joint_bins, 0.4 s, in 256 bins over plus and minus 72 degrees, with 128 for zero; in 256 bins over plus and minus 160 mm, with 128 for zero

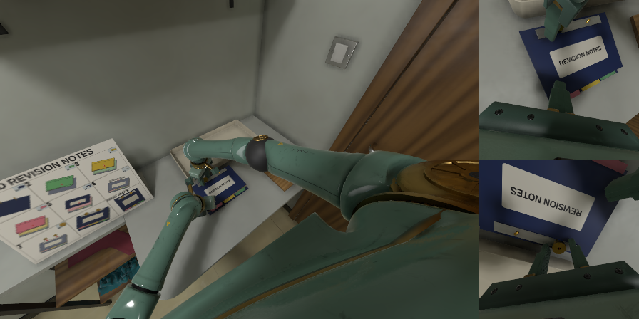R joints 64 4 -86 35 93 -79 -162, 549 -110 42, 0 0 -100, -61 79 1, 37. L joints 22 -3 -47 78 31 -73 42, 435 -78 44, 35 -36 -86, -46 -87 18, 0. Torso joints 408. Base. Head -31 50. Camera 110 -40 681, 55 -33 -77, -51 -86 0

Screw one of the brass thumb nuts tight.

128 128 129 127 127 128 148 0 128 128 128 127 128 129 128 0 128 128 128 128 128 128
